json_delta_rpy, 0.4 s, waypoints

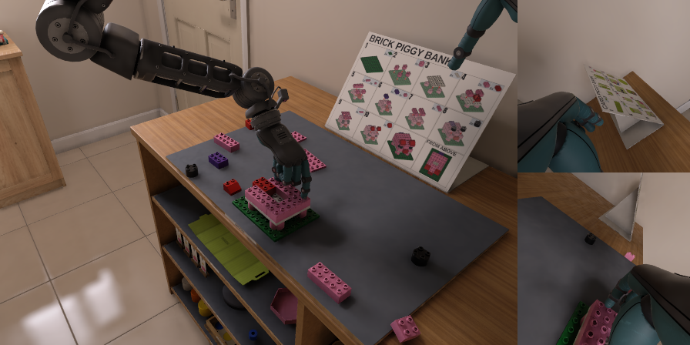R 149 -109 77, 4 0 -100, 100 -1 4, 49, tips 15 3 124, 15 92 125, 6 44 74, -10 40 66. L 459 -29 406, 0 0 -100, -100 0 0, 96, tips 15 12 123, 21 -106 124, 4 -106 125, -13 -107 122. Base. Camera 680 -590 614, -66 49 -58, 60 80 -1

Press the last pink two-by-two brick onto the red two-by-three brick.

{"right": {"position": {"x": 1.6, "y": 0.0, "z": 37.5}, "rotation": {"roll": 0.0, "pitch": -1.2, "yaw": -0.1}, "grip": 0.52, "thumb": {"thumb_x": 0.1, "thumb_y": -0.5, "thumb_z": 0.2}, "index": {"index_x": 0.2, "index_y": 0.1, "index_z": 0.2}, "middle": {"middle_x": 0.0, "middle_y": 0.1, "middle_z": -0.1}, "ring": {"ring_x": -0.1, "ring_y": 0.7, "ring_z": -0.8}}, "left": {"position": {"x": 0.1, "y": -0.1, "z": 0.7}}, "base": {"forward": -0.1, "left": 0.0, "turn_left": 0.0}}
